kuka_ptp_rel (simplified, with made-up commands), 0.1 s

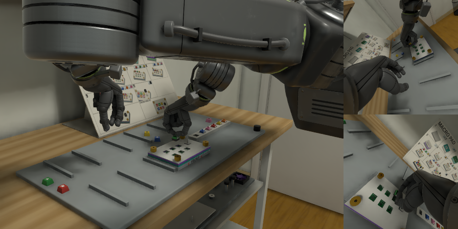R joints 107 2 -121 118 57 -74 127, 411 53 63, 0 0 -100, 100 -2 0, 0, tips 15 32 90, 16 44 92, 5 36 55, -8 33 49, -17 32 46. L joints 115 72 -122 114 118 -50 -43, 446 242 138, 0 0 -100, -33 95 0, 21, tips 13 -23 104, 20 -56 106, 5 -57 105, -9 -34 55, -18 -33 50. Torso joints 669. Base. Camera -41 673 361, 58 -76 -30, -79 -61 3

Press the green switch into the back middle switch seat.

R: PTP_REL {A1 -0.92, A2 -0.09, A3 -0.12, A4 -0.43, A5 -0.71, A6 -0.24, A7 -0.02}
L: PTP_REL {A1 0.05, A2 -0.03, A3 0.02, A4 0.01, A5 0.00, A6 -0.04, A7 0.07}
L: GRIP(21.6)
